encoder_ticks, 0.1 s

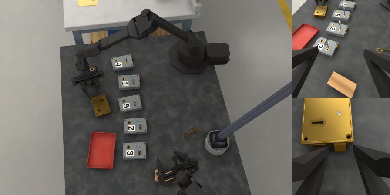R joints 10 44 70 36 74 70, 543 -267 14, -16 55 -82, 96 29 1, 34. L joints 60 -18 129 20 18 151, 241 110 201, 30 -73 -61, -94 -32 -7, 66. Camera 364 483 1400, -4 -46 -89, -100 6 2
2161,2545,2849,2463,2890,2841,34,2732,1838,3519,2278,2253,3762,66

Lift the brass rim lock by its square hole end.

2162,2547,2853,2466,2883,2840,34,2732,1838,3519,2278,2253,3762,66
